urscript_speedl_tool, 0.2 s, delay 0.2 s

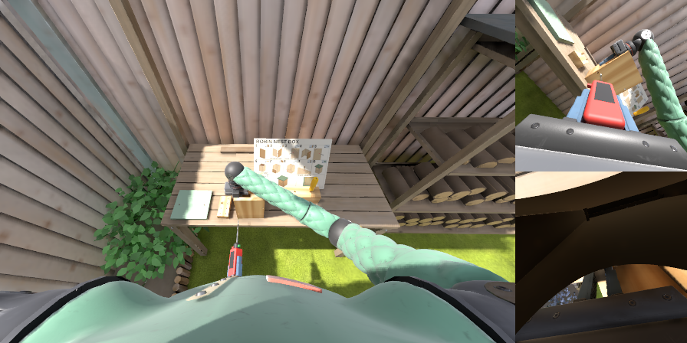R -99 796 428, -1 99 -15, 100 1 0, 15. L -93 811 150, 0 0 100, 71 -71 0, 42. Base. Head 0 52. Camera 1643, 0 79 61, 100 0 0

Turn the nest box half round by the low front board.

speedl(in_tool([0.000, 0.000, 0.000, 0.00, 0.00, 0.00]), a=5) # right
rq_move(254) # right
speedl(in_tool([-0.005, -0.019, 0.047, 0.00, 0.00, 0.00]), a=5) # left
rq_move(181) # left
set_base([0.000, 0.000, 0.00])
set_head([0.00, 0.00])
